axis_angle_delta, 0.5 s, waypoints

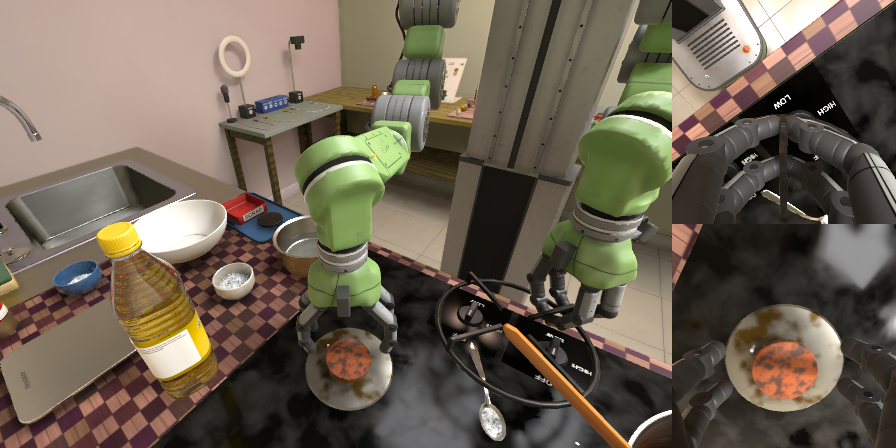R 583 -9 48, -1 0 -100, -65 76 0, 92, tips 18 -54 147, 18 54 147, -18 54 147, -18 -54 147. L 369 212 72, -4 2 -100, 55 84 0, 0, tips 19 6 146, 18 -9 146, -18 -5 145, -18 5 146. Base. Camera 797 192 444, -59 -58 -56, -68 74 -5

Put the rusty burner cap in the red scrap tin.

right position: 0.1 0.0 -2.6; rotation: 0.01 -0.32 -0.95 0.2; thumb: 0.0 0.0 0.0; index: 0.0 0.0 0.0; middle: 0.0 0.0 0.0; ring: 0.0 0.0 0.0
left position: 0.0 0.0 0.1; rotation: -0.58 -0.81 0.02 0.2; thumb: 0.0 -2.3 -1.4; index: 0.0 3.4 -2.1; middle: 0.0 2.9 -1.9; ring: 0.0 -3.0 -2.1
base: 0.0 0.0 0.0
